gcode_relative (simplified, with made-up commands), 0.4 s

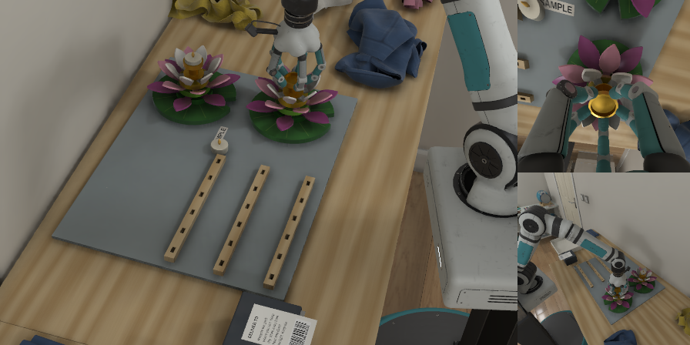R 415 -400 120, 0 1 -100, -84 -54 0, 39, tips 0 -28 145, 26 -9 145, 16 22 145, -17 22 145, -27 -9 145. Base. Camera 479 1027 1246, 0 -71 -71, -100 -3 3

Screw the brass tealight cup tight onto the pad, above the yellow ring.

G91 G1 X-0.1 Y0.8 Z0.0 A-0.1 B0.0 C-15.0 S24.4
